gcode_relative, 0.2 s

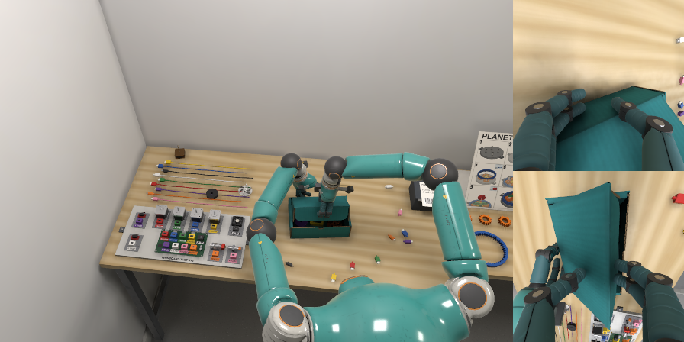R 522 7 143, 12 8 -99, -98 15 -11, 39, tips 0 -27 146, 12 29 147, -12 28 147. L 630 1 57, 1 -42 -91, -37 -84 38, 37, tips 0 27 146, 12 -26 146, -12 -26 147. Base. Camera -353 339 1406, 65 -8 -76, -16 -99 -3

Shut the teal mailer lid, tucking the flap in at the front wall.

T1 G91 G1 X0.3 Y0.0 Z-1.5 A-0.2 B0.4 C0.0 S35.2
T1 M100 (index) 0.0 -1.6 0.1
T2 G91 G1 X0.0 Y0.0 Z0.0 A0.0 B0.0 C-0.4 S35.9
T2 M100 (thumb) 0.0 -1.2 -0.2
